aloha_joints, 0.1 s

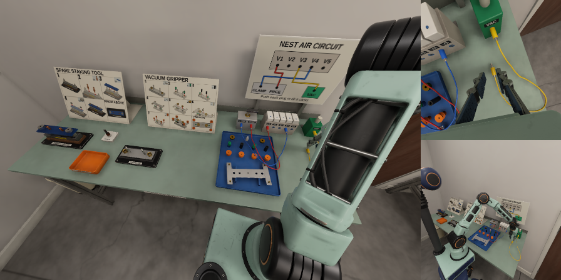R joints 3 38 -33 104 47 39 -67, 540 -219 76, 27 2 -96, 6 -100 -1, 31. Torso joints 381. Base. Camera -9 157 650, 58 18 -79, 30 -95 0
[0.044, 0.655, -0.571, 1.812, 0.828, 0.679, -1.174, 0.22, 0.381, 0.000, 0.000, 0.000]

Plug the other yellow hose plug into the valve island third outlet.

[0.054, 0.665, -0.564, 1.807, 0.835, 0.676, -1.181, 0.22, 0.381, 0.000, 0.000, 0.000]
